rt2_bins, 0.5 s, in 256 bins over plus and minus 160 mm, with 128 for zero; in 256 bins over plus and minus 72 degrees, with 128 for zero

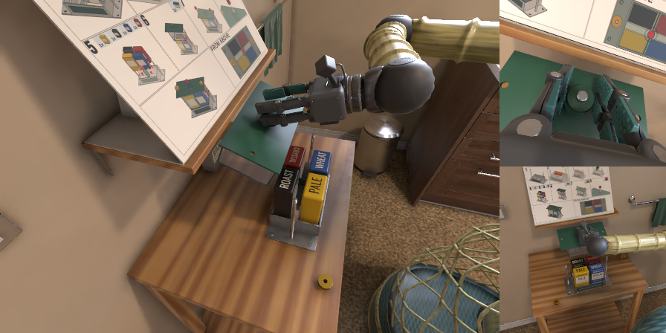R 737 164 299, 94 16 -30, 17 -99 0, 39. Camera 541 567 581, 38 -59 -71, -87 -49 -7

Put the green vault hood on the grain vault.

0 80 123 125 122 160 126 185
